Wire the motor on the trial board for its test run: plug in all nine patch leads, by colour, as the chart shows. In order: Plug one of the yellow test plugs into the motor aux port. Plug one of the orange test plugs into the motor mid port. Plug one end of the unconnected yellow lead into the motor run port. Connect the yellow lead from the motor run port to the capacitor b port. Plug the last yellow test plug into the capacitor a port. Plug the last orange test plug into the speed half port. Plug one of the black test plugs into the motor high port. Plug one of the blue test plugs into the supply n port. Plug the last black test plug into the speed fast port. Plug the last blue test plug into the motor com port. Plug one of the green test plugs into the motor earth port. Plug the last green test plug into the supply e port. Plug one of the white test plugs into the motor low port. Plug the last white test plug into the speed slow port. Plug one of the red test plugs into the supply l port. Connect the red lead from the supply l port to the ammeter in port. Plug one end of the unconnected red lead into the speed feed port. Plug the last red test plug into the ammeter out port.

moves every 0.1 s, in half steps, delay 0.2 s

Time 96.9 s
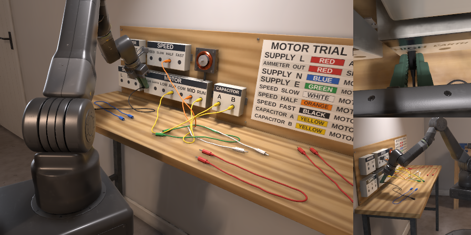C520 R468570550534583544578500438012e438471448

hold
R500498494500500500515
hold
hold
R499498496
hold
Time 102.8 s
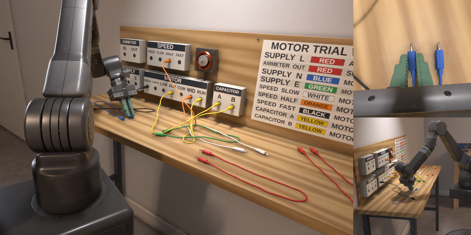C520 R458589496539582458426500433011e430478454

hold
R501468499
R501438499
R500418497503498500500
R500414497500494500500
R500414500500482500500
R501422504500470500500
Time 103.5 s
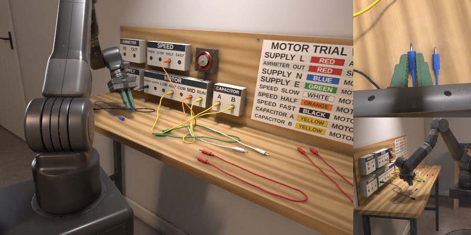C520 R459578496539582459427500432011e431472448

R497434508499466499500
R492448515499464499500
R483460523500462500500
R476470530500462500500
R468480536500462500500
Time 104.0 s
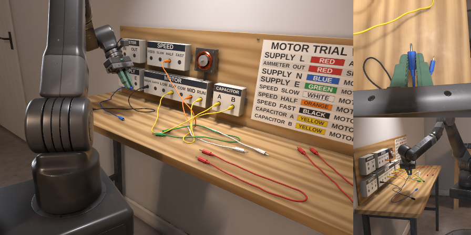C520 R458559498548582470447500415011e430463437

R462488542500462500500
R459492547500462500500
R459498550501464501500
R463502555501464501500
R468502558503462500500
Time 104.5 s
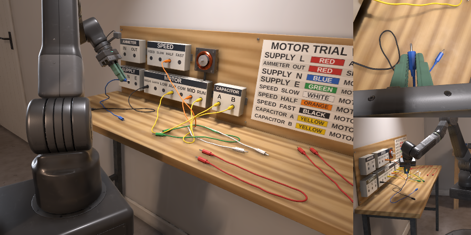C520 R448554509556582489481500402011e425463435

R473502559501462501500
R480504561500462500500
R485506564500462500500
R489506566503462500500
R495506566503462500500
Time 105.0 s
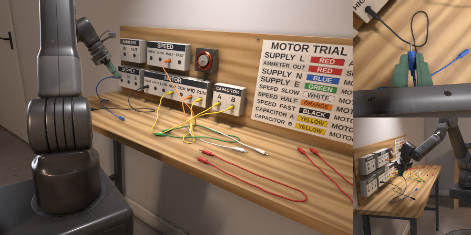C520 R440554526556582509517500401011e421466439

R499508568501462501500
R499510571501462501500
R499508571500462500500
R499508568500462500500
R499510568501462501500
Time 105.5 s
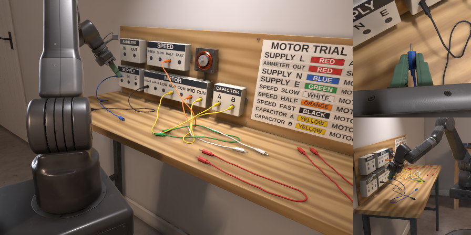C520 R438557545549582529551500414011e421471445

R499520565503464500500
R501536558503468500500
R501548537501480501500
R501550516500492500500
R500530503
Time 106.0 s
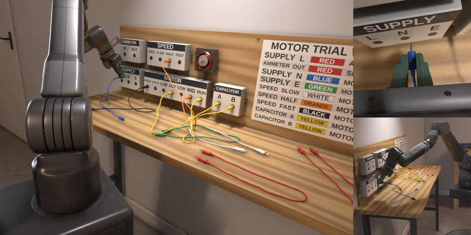C520 R437563564536582544577500436011e423479454

R501508499
hold
hold
hold
hold
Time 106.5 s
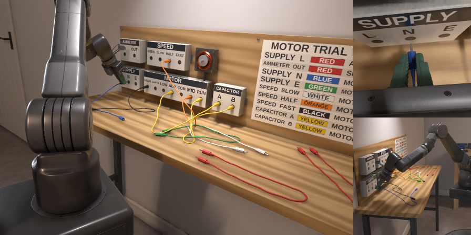C520 R438570566535582545579500439011e423482457

hold
R501498501
R505498506
R508500509
R509500510
R512498513
R515496516
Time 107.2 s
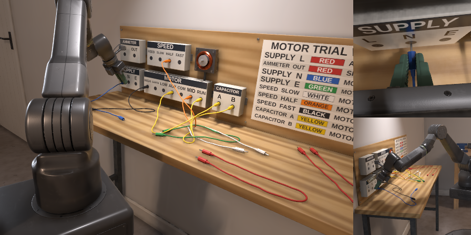C520 R439570568535582545579500439011e424484458

R516496518
R516496518
R508498509
R499498499
R497498494
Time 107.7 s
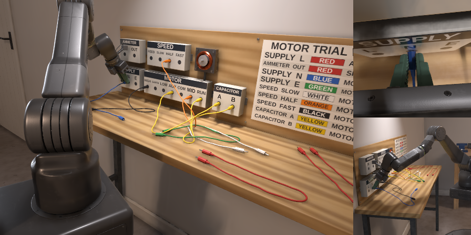C520 R441570571535583544579500438011e424486460

hold
hold
R499498496500500500516
hold
hold
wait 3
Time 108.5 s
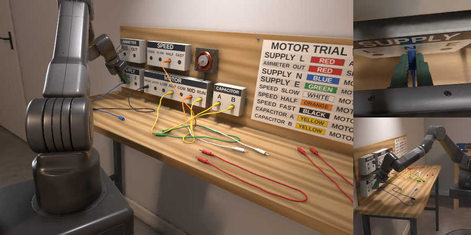C520 R441570571535582545579500439011e425485460

hold
hold
R491476484500498500497
R480458469499492501500
R478460463499480501500
R483478466497470503500
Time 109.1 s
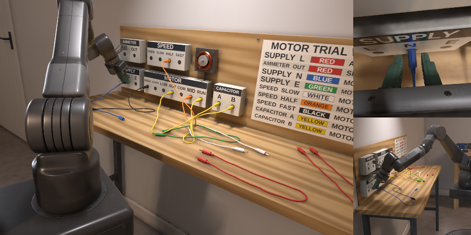C520 R440568569535582545579500439027e424484458

R487492471497466503500
R492498473497464503500
R492500473496464501500
R492498473496464501500
R489500472496464501500
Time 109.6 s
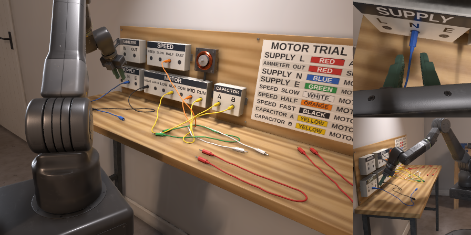C520 R435563561520584551593500463024e427473449

R489500472496464501500
R489502472496464501500
R489500472496464501500
R490502471494464500500
R490502471494462500500
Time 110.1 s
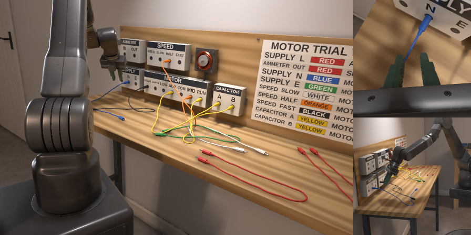C520 R432564554501586551600500497024e430468443

R489502472494462500500
R489502472496464498500
R489502470496464498500
R489502470496464498500
R489502472496464498500
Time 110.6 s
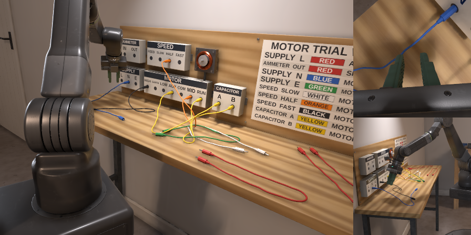C520 R429565547485588545595500531024e433465440

R487502471496462498500
R489502470496462498500
R490504471496464498500
R489504472497464497500
R487504471497464497500
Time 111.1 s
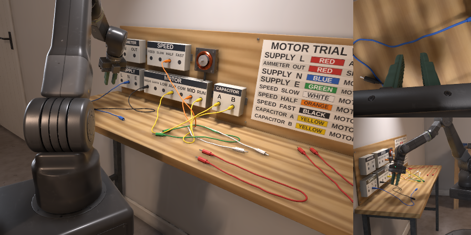C520 R426566539472590534578500562024e435464439

R487502471496464496500
R487504471496464496500
R487504471497464497500
R487504471497464497500
R489504472499464496500
